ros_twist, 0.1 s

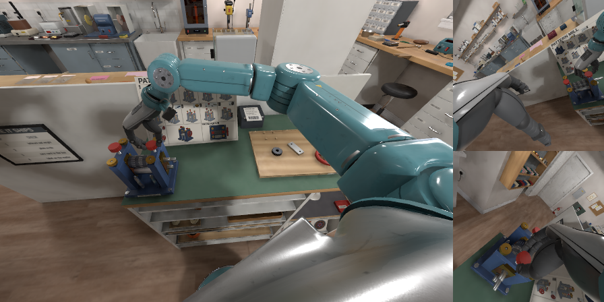R 528 1 1053, 0 0 -100, 39 92 0, 25, tips 15 23 124, 24 63 125, 7 63 125. L 413 230 1322, 0 0 -100, -100 0 0, 96, tips 15 12 123, 21 -106 124, 4 -106 125. Base. Head -30 48. Camera 130 -39 1380, 58 -34 -74, -50 -87 0

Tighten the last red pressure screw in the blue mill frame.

right_twist: {linear: {x: 0.000, y: 0.000, z: 0.000}, angular: {x: 0.00, y: 0.00, z: 0.00}}
right_gripper: {position: 0.010}
right_thumb: {thumb_x: 0.000, thumb_y: 0.000, thumb_z: 0.000}
right_index: {index_x: 0.000, index_y: 0.000, index_z: 0.000}
right_middle: {middle_x: 0.000, middle_y: 0.000, middle_z: 0.000}
left_twist: {linear: {x: 0.000, y: 0.000, z: 0.000}, angular: {x: 0.00, y: 0.00, z: 0.00}}
left_gripper: {position: 0.096}
left_thumb: {thumb_x: 0.000, thumb_y: 0.000, thumb_z: 0.000}
left_index: {index_x: 0.000, index_y: 0.000, index_z: 0.000}
left_middle: {middle_x: 0.000, middle_y: 0.000, middle_z: 0.000}
cmd_vel: {linear: {x: 0.000, y: 0.000}, angular: {z: 0.00}}
head: {pan: 0.00, tilt: 0.00}
